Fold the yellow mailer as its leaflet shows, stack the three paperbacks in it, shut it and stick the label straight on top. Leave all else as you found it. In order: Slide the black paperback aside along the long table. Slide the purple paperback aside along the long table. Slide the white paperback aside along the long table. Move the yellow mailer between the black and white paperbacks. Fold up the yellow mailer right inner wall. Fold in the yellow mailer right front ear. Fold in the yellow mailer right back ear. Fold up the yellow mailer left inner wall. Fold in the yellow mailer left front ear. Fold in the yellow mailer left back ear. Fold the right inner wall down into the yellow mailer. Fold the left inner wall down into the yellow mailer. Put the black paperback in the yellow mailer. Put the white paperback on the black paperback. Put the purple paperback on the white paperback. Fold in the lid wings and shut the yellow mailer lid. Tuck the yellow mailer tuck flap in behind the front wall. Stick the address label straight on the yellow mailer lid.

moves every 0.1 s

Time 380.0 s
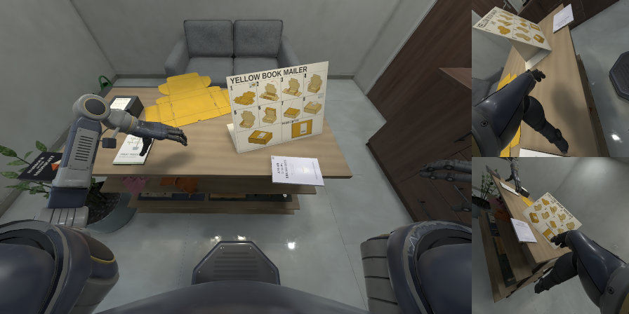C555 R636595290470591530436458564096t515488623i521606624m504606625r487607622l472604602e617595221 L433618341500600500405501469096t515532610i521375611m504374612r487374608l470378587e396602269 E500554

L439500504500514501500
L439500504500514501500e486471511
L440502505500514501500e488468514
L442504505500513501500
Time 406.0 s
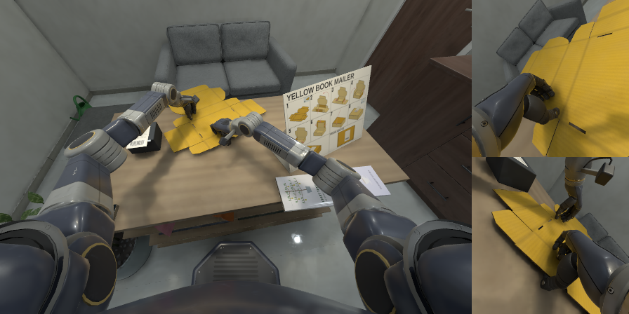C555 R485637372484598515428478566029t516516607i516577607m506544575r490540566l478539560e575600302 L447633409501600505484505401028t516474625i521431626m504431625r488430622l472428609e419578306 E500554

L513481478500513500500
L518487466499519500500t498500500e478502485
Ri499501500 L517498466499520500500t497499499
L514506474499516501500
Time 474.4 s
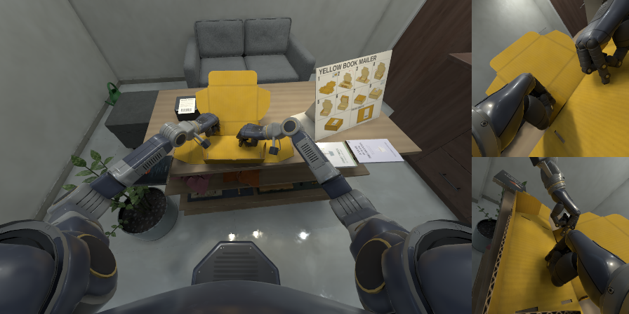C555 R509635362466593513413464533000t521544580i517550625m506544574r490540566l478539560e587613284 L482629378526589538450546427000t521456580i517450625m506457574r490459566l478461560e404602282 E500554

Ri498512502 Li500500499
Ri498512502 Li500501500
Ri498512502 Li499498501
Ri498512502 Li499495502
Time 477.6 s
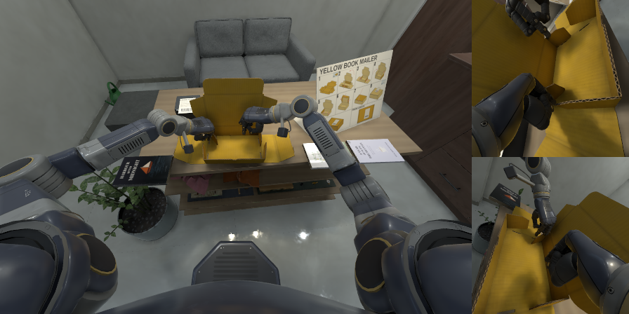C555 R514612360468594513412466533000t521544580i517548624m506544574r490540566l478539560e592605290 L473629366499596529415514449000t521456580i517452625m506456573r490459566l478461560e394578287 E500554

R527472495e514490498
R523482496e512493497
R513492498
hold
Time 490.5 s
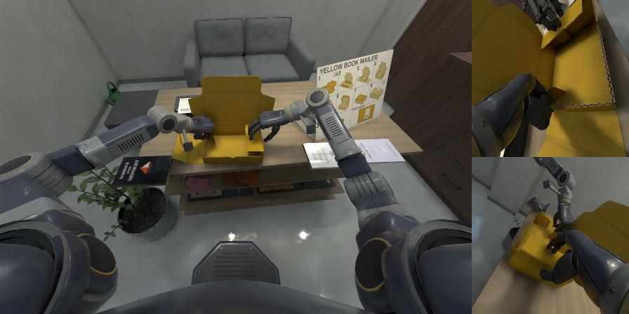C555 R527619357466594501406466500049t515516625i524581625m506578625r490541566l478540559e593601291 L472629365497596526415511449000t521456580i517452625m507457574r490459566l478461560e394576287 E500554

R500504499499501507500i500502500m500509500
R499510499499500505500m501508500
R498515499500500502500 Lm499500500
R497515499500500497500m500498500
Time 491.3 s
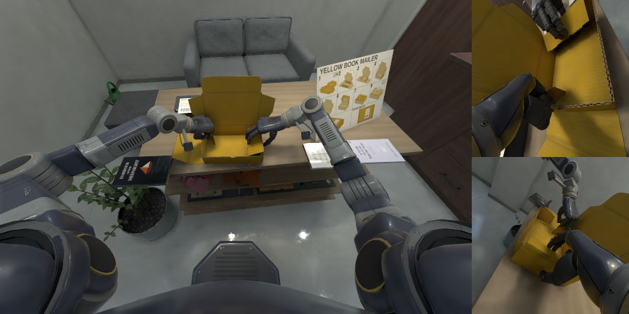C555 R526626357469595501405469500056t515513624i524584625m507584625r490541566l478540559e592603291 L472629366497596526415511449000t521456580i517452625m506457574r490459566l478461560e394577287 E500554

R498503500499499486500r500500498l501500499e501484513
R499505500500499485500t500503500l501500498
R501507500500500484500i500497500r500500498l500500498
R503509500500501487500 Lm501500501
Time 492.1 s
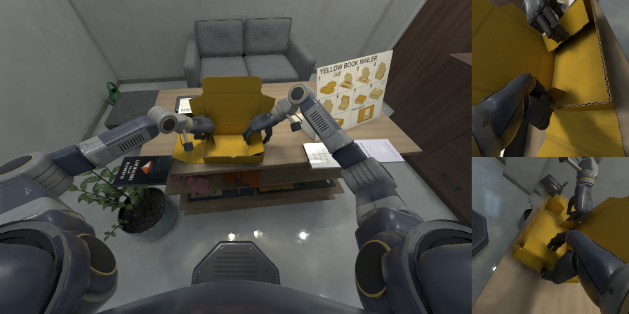C555 R526625358498600501400498498050t515519624i524583625m506585624r490541563l479540557e592594299 L472629366497596526415511449000t521456580i517452625m507457575r490459566l478461560e395577288 E500554

Rm500496501
Lm499500500
R506513500
hold
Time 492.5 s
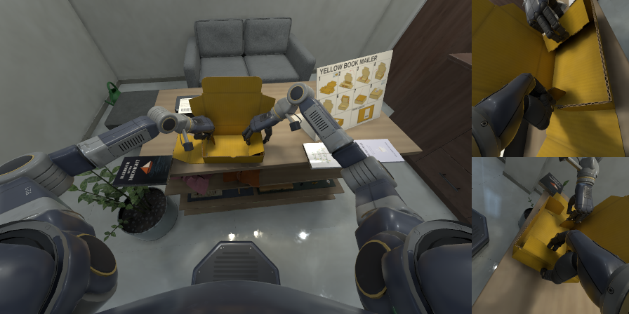C555 R526625358499600500400499499050t515519624i524583625m507585624r490540563l479540557e592594299 L472629366497596526415511449000t521456580i517452625m506457574r490459566l478461560e395577288 E500554

R501500500500500500500 L501500500
hold
Lm500499500
Rt500504499i500495500m500494500
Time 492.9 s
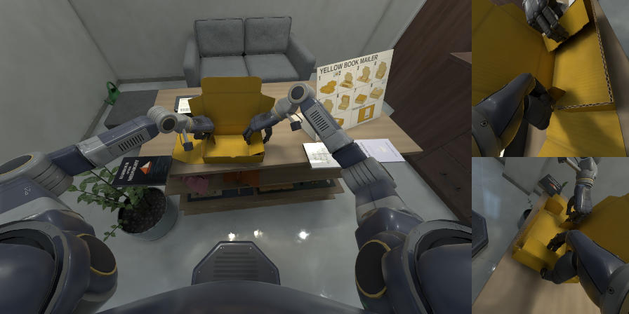C555 R525624357497600500400497499048t515519624i524581625m507583625r490540563l479540557e591594298 L472629365497596526415511449000t521456580i517452625m506457574r490459566l478461560e394576287 E500554

R501501499
hold
Lm501500501
R502502499m499496500
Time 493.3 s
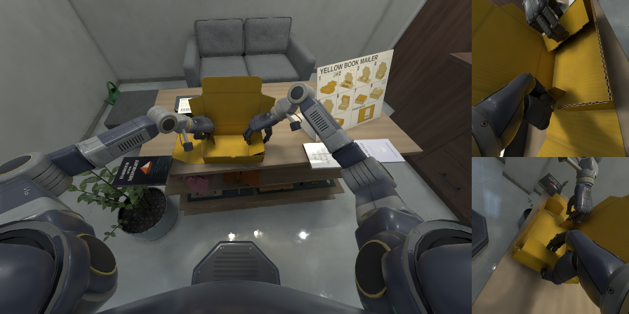C555 R525624357498600501400498499047t515519624i524579625m507582625r490540563l479540557e591594298 L472629365497596526415511449000t521456580i517452625m506456574r490459566l478461560e394576287 E500554

R503506499500500497500
R505512499500500495500 L500499500
R505512499499500495500 Lm500501500
R505511499m500496500
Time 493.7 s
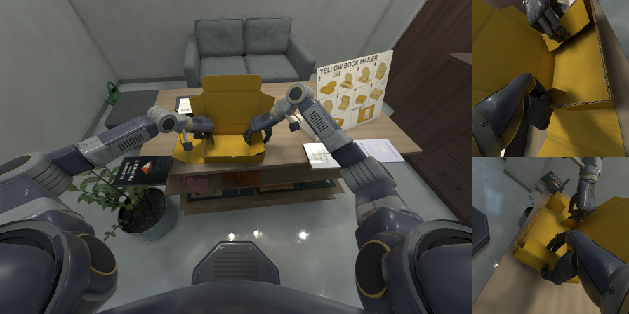C555 R526625358501600501400501499046t515520624i524579625m506582625r490540563l479540557e592594299 L472628366497596526415511449000t521456580i517452625m507456575r490459566l478461560e395576288 E500554

hold
Lm499500500
hold
hold
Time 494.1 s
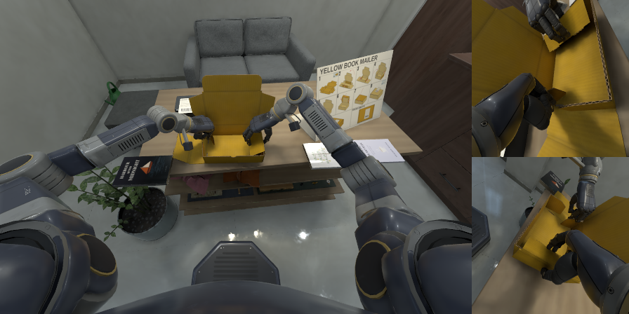C555 R526625358500600501400500499046t515520624i524579625m506582625r490540563l479540557e591594299 L472628366497596526415511449000t521456580i518452625m506457574r490459566l478461560e395576288 E500554

R506511500500499497500
R508512501500497499500
R509513501499497496500
R509513501499499492500
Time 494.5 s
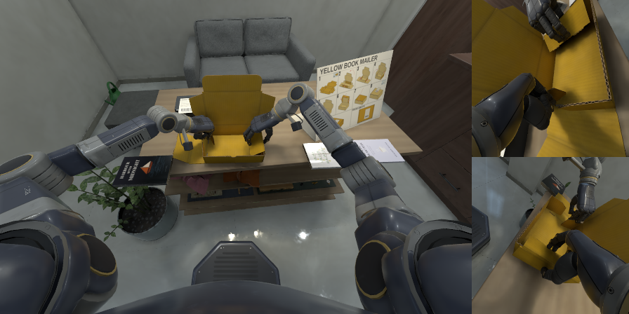C555 R527626358499600501400499495046t515522623i524581625m507583625r490540563l479540557e591594299 L472628366497596526415511449000t521456580i517452625m506457574r490459566l478461560e395576288 E500554

R508514500499500490500
R508515500500500490500
R509517500500500491500
R509518500
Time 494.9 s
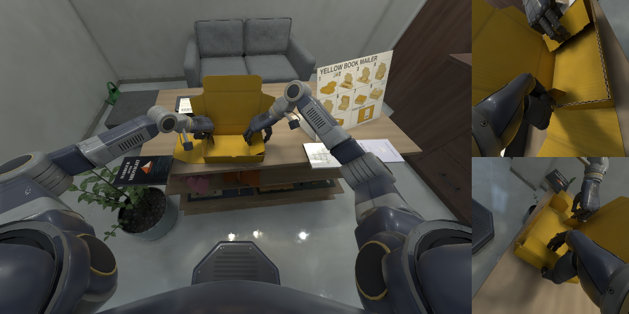C555 R527625358505600501400505495046t515522623i524582625m507584624r490540563l479540557e591592301 L473628366497596526415511449000t521456580i517452625m506457574r490459566l478461560e395577288 E500554

R509518500499500493500
Lm501500500
hold
hold
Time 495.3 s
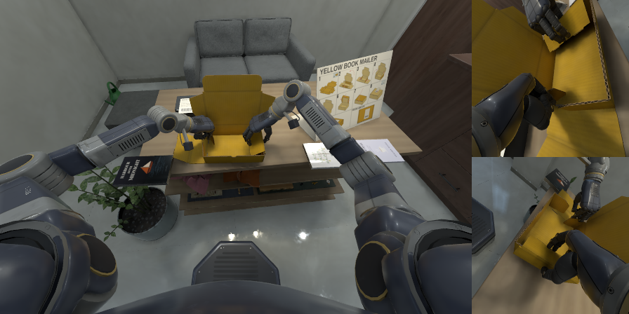C555 R527625359506600501400506494046t515522623i524582625m507584624r490540563l479540557e591592301 L473628366497596526415511449000t521456580i517452625m506457574r490459566l478461560e395577288 E500554

hold
R506513499500500496500 L492496498
R503508499500500498500 L483489495500499501500
R503507499500500498500 L483474497m499500500
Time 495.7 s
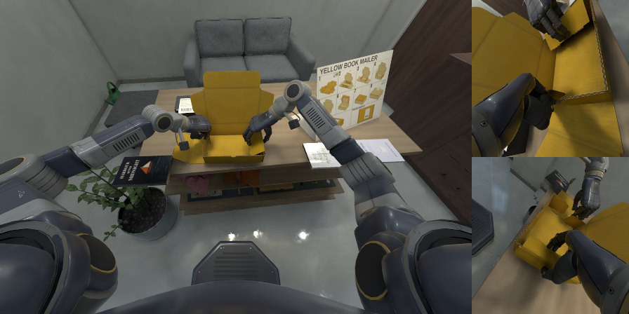C555 R526625358504600501400504494046t515522623i524581625m507583625r490540563l479540557e590592300 L468626365496596526415511448000t521456580i517452625m507457574r490459566l478461560e392576285 E500554

Rl500500499 L489462499499498500500e492479496
L498471494498489497500e494479498
L507487488498478494500e495490496
L512494484497472492500
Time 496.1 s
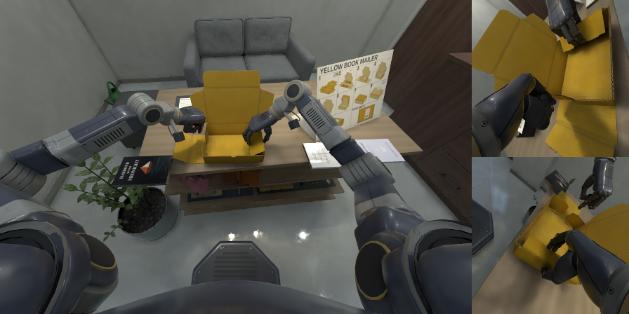C555 R526625358504600501400504494046t515521624i524581625m506582625r490540562l478540556e590592300 L466615362497597523426513434000t521456580i517452625m506457574r490459566l478461560e389568283 E500554

Rr500501499 L513494482497470491500
L513493482497470491500
L513493484497471491500
L511494487498475492500
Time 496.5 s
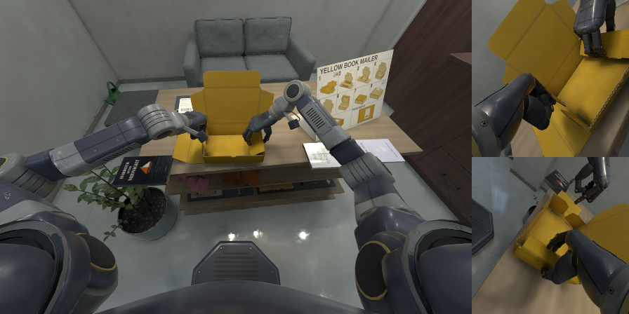C555 R526625358504600501400504494046t515521624i524581625m506582625r490541562l478540556e590592300 L472612354501598518464517408000t521456580i517452625m506457574r490459566l478461560e392574284 E500554

Rl500500499 L508496489498481494500
L505498494499489497500
hold
hold
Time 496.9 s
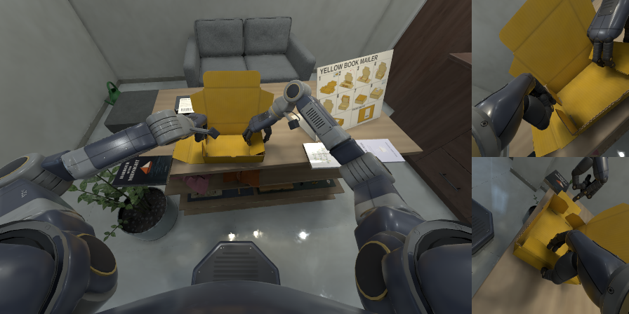C555 R526625358504600501400504494046t515521624i524581625m506582625r490541562l478540555e590592300 L474611351504598518483518403000t521456580i517452625m506457574r490459566l478461560e395577287 E500554

Rr500500499
L501500499
hold
Lt500500503i499496501m500500501
Lt498504521i498474504m500496512r500500506l500500501
Lt496526539i499446498m498473534r499491529l499500516
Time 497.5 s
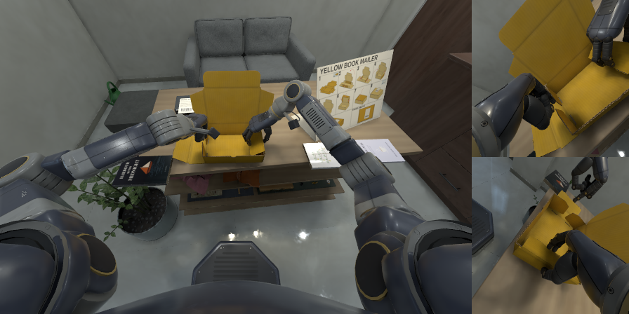C555 R526625358504600501400504494046t515521624i524581625m506582625r490541561l478540555e590592300 L474611351503598517483518403000t521456583i517449626m506457576r490459566l478461560e395577287 E500554

Lt496556534i503433486m498436537r497453547l496481540
Lt496571506i505450482m499423518r499426534l493438537
Lt498553488i504476486m500447499r499429508l490418505
Lt498527485i502489491m500477494l495439482
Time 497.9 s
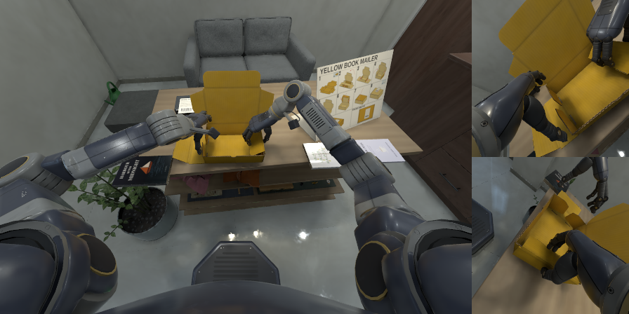C555 R526625358504600501400504494046t515521624i524581625m506582625r490541561l478540555e590592300 L474611351503598517483518403096t515527615i520376612m504379613r488390614l470402603e395577287 E500554

Lt500509492m500491496r500484493l499474481
Lt500502497r500490494l501493492
L503504500498497497500m500497498l501497497e501501501
L505510499494491491500
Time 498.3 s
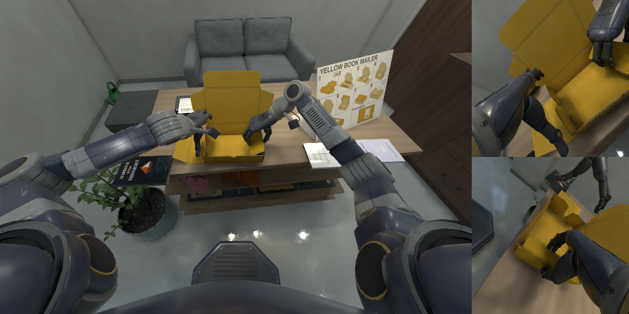C555 R526625358504600501400504494046t515521624i524581625m506582625r490541561l478540555e590592300 L474612351505599516485517403096t515536606i521371607m504370609r488370605l469375583e395577287 E500554

L507515499492488488500
L507517499493489488500
L505517498495492491500
L502516497497496496500
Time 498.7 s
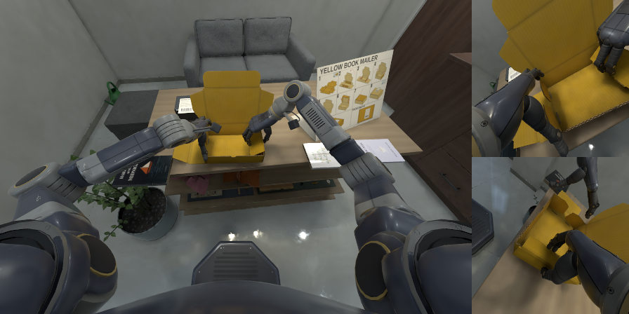C555 R526625358504600501400504494046t515521624i524581625m506582625r490541561l478540555e590592300 L477619350520598508503508400096t515536606i521370607m504370608r488369604l469375583e397586286 E500554

R504507500500501501500l501501500 L501514497
R504506501499502509500l501501499e504508492 L501511498e499504497
R504504501499503514500t500501500l501500500 L502509498t500499501i500501500r500502502l501502502e499502498
R503502501499503516500t500499501i499498500r500500502l500500502 L501506500502500500500t500495504i500503502m500502501
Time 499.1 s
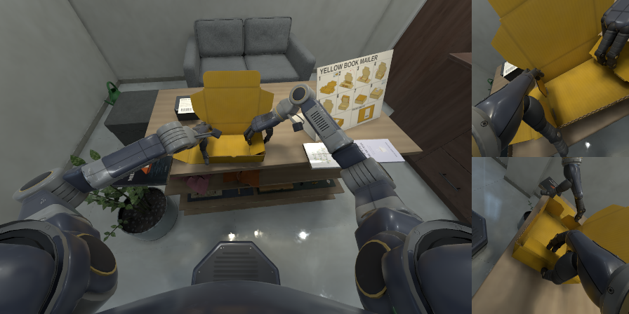C555 R526626358494600500400494496045t515520624i524579625m507581625r490541561l479540555e592596297 L477624349520598507503507400096t515536606i521371607m504370608r488369604l469375583e397588284 E500554

R502500501499502515500t500496501i500499500m500498500r499500503 L500504500503500500500t500496504i501504504m500505504r500505504l501503504
R503498500500501514500t500496500i499500500r499500503l500500502 L499503500t500497504r500505504
R503498499500500513500t500496500l500500502 L499503500502500500500t500502498i500503503m500504504r500504504l501502503
R503498499500500512500t500498500m500499500r500500502 L500504500503500500500i500505504m500504504r500504504l501504505
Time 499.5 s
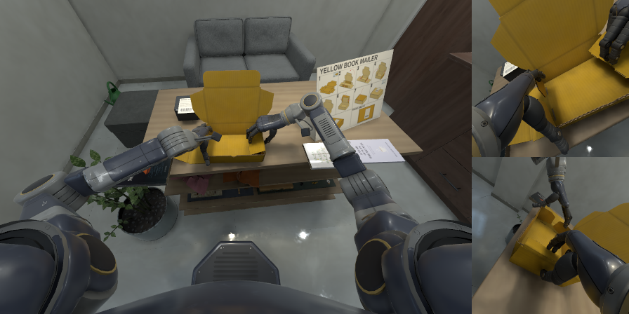C555 R526625358472596500404472498049t515516624i523579625m507580625r490541564l479540557e591602292 L477626349520597510503509401096t515533610i521374611m504374612r487374609l470378588e397590282 E500554

R503498500500500509500i500499500 L501505500i500505504m500505504r500505504l501505505
R502499499500500504500i501499500m500498500r500499501l500499501 L500505500502500500500i500505504m500505504r500506504l501505505
Rr500499501 L500505500502500500500i500505504m500505504r500506504l500504504
L500504501i500505504m499506504r501505504
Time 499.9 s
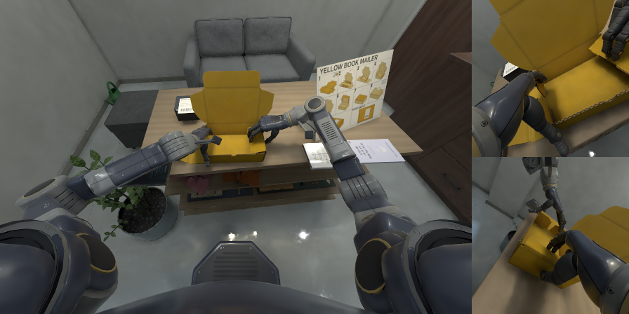C555 R527625358462592500408462498050t515514624i524579625m507579625r490541566l478539559e591604291 L477627350520597514503513401096t515536606i521381616m505380617r487381614l472385595e397592281 E500554

R500500499500500500500 Lt500498502i500501500m499501500r501505503l500503502
Lt500495504i500501500m499500499
hold
Rm499499500 Lt500495504i500503501m499501501r501504502l500502501
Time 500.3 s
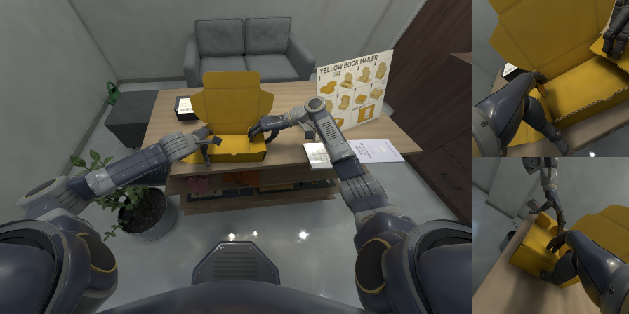C555 R527625358461592500408461498049t515514624i524579625m507579625r490540566l478539559e591604291 L477628350520597514503514401096t516533609i521384618m505382618r487383616l472389597e397592281 E500554

hold
Lt500497502i500502501m499502501l500501501
Lt499497502r501503502
Rm500499500 Li500501501l500501501
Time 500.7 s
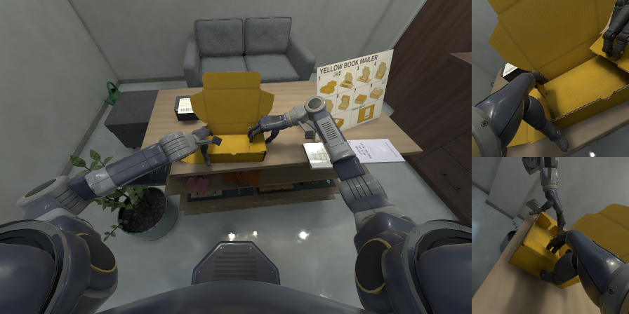C555 R527625358461592500408461498049t515514624i524579625m506579625r490540566l478539559e591604291 L477628350520597514503514401096t516531611i521386619m505383619r486385617l472390598e397592281 E500554

hold
R499500499 Lt500498501r501503501
Rm501499500 Lt500498501m499501500
Lm499501501
hold
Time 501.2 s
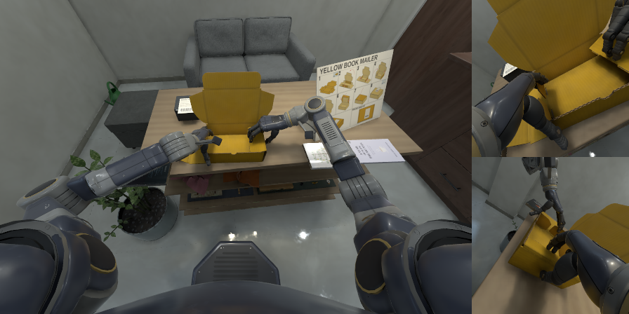C555 R527625358461592500408461498049t515514624i524579625m506578625r490540566l478539559e591604291 L477628350520597514503514401096t515529612i521387619m505384619r486387618l472391599e397592281 E500554

Rt501501500
Lt500499501i500501500l500501501
L500502498498500500500m499501500r501502501
Rt501502500 L500503496496500500500t500499501i500501501
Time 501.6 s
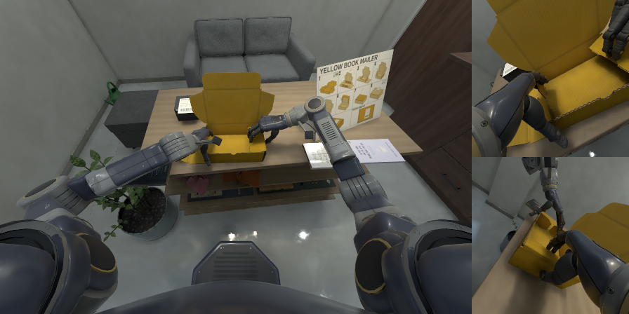C555 R526625358462592500408461498050t515514624i524579625m507578625r490540566l478539559e591604291 L477628350520597513503513401096t515527614i521388619m505385620r486387618l472392599e397592281 E500554

L500503495494500500500t500498501i500502501m499503501r501504502l500502501
L500502495494500500500t500496502i500503502m499503502r501505502l500502502
Lt500495503m498503502r501498498l500496497
Lt500494503i500502501
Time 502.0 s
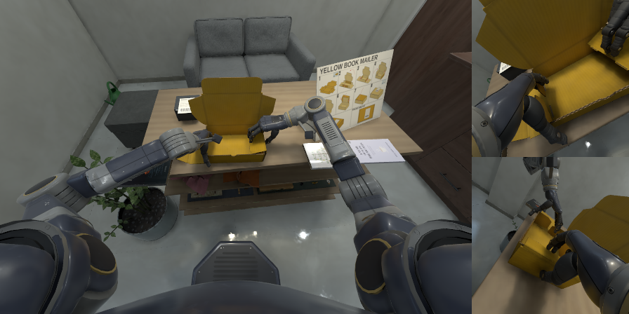C555 R526625358462592500408461498049t515514624i524579625m507578625r490540566l478539559e591604291 L477629348520598507503506400096t515523616i521391621m506386621r486389619l472392600e397591282 E500554

Rm499500499 Lt500493503i500502501m498503501
Rt500502500 Lt500493503i500502501
L500500499t500493502i500504501m499506502r502502501l500501501
Lt500499500i500504502m499506503r502510504l500509506
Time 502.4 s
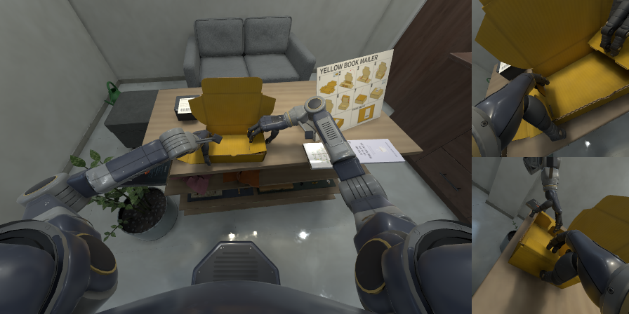C555 R527625358462592500408462498049t515514624i524579625m506579625r490540566l478539559e591604291 L477629348520598507503506400096t515516620i521393622m505388621r486387617l472389597e397591282 E500554

R500499499 Lt501503499
Rt501503500i499500500m500499501
Lt500502500i500503502m498505502r501508501l500504503
Rt501506499i500497500m500499500 Li500501501m498504502r501507501
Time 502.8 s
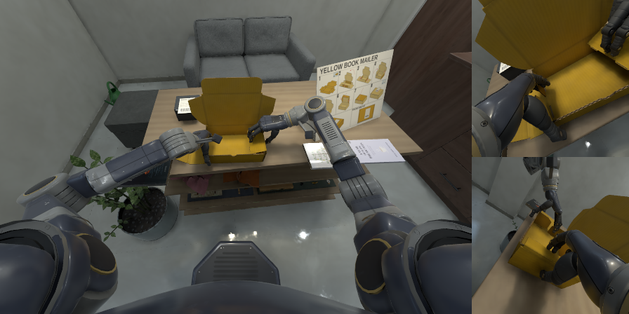C555 R527625358462592499408462498049t515515625i523579625m506579625r490540566l478539559e591604291 L477629348520598507503506400096t515518619i521396625m506393624r486395621l472398603e397591282 E500554

R500499498500500501500t500508499i500496500m500497499r500500498l501500499 L500501501
R499500498500500498500i500496500m500496499r500500497l501500498 L499501502t501500500
R499502498500500491500i500496499r500500497l501500497 Ll501501501
R498502499500500487500t501507500m500497500r500501498 Lr501502500
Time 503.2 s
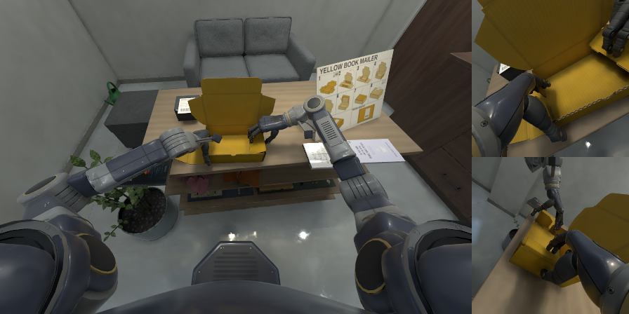C555 R527625358467594499406467498043t515518624i524576625m506576625r490540563l479539557e591603291 L477629349520598507503506400096t515519619i521399626m506396625r486399621l472400605e397591282 E500554

R499502500500500488500t501507500i500496500m500497500r500501498l500501499 L500501500
R500502499500500491500l500501499
R500501499500500492500t501506499i500496500m500496500e503490506 Lt500500501
R500501499500500492500t501506499i499495500m500496500
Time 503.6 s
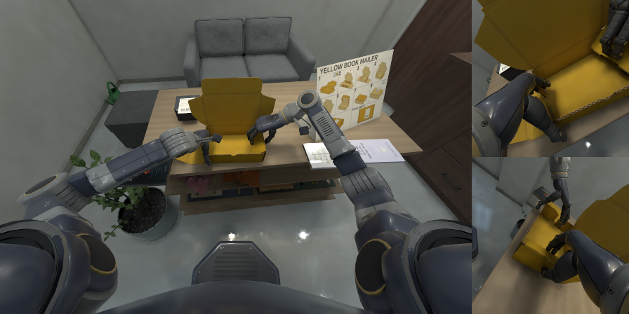C555 R527626358482598499402482498037t515522624i524573625m506574625r490541562l479540556e592599294 L477629349520598507503507400096t515520619i521399626m506396626r486399621l473403606e397591282 E500554

R500502499501500492500m500496499
R501502499501500492500m500495499 Lt500499500
R502503499500500492500i500496499
R503504500499500491500t500505499
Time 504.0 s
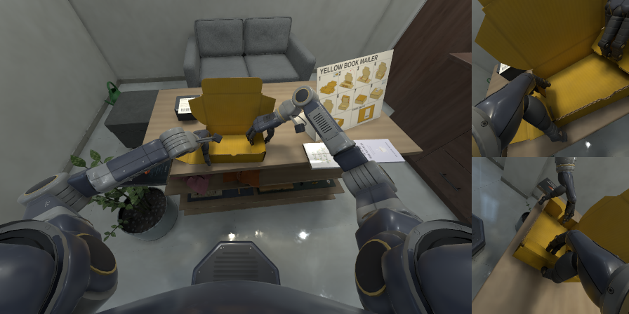C555 R527626358491600501400491498036t515522624i523573626m506574625r490541561l479540555e592596297 L477629349520598507503507400096t515520619i521399626m506396626r486399621l473403606e398591283 E500554

R504505500499500489500t500506499m500496500
R505507499500500489500m500496500
R505507499
hold
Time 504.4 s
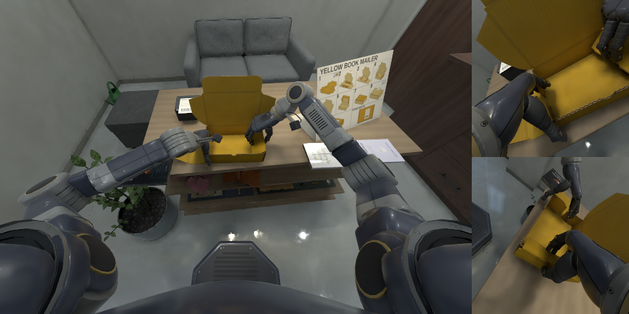C555 R528626358503600501400503498037t515523624i524573625m506575624r490541561l479540555e592593299 L477629349520598507503507400096t515520619i521399626m506396626r486399621l473403606e398591283 E500554

hold
R507511500499498508500
R508514500498497518500
R509515500498498521500r500500501l500500501
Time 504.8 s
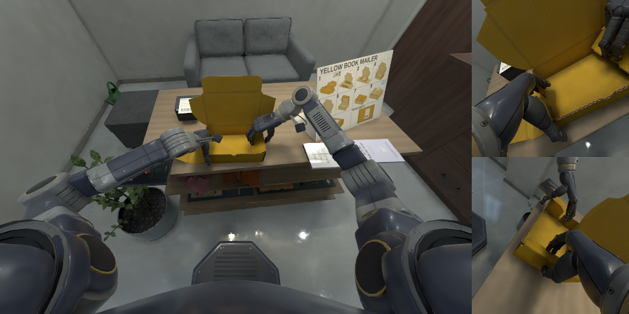C555 R528626358492600500400492496036t515524624i524574625m506575624r490541561l479540555e592597296 L477629349520598507503507400096t515520619i521399626m506396626r486399621l473403606e398591283 E500554

R509514499499499518500
R507512499499500509500
R506511499
R505510499499500497500
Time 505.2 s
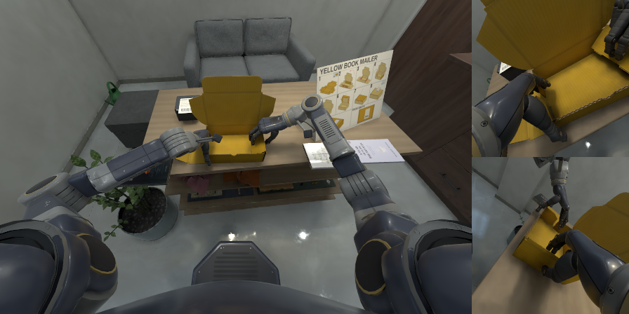C555 R529628359470596500405470494035t515525624i524575625m506575625r490542561l478540556e592602293 L477629349520598507503507400096t515520619i521399626m506396626r486399621l473403606e398591283 E500554

R505510499499500494500
R505510499499500491500e503493504
R504510499499501490500
hold
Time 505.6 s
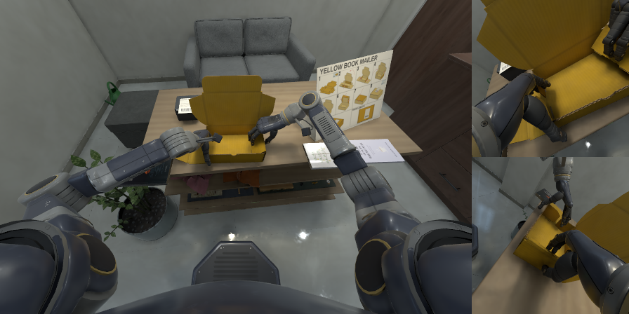C555 R529627359479598500402479494036t515526624i524577626m506578625r490541562l478540556e592599295 L477629349520598507503507400096t515520619i521399626m506396625r486399621l473403606e398591283 E500554

R505511499499500496500
hold
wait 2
L501501501i500497499m498499499r502500500l499497499
L501501503t500501500i500492497m498494498r502494499l499491495
